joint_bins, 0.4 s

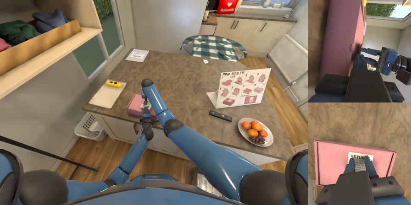R joints -26 44 57 -6 -88 25, 673 43 1005, 24 1 -97, 1 -100 0, 32. L joints -32 -3 97 -68 -40 156, 583 61 1006, 98 10 -19, 20 -6 98, 0. Torso joints 767. Base. Head 0 52. Camera 104 0 1686, 62 0 -78, 0 -100 0

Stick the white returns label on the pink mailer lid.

128 128 128 128 128 128 87 128 128 128 128 128 128 39 128 128 128 128 128 128
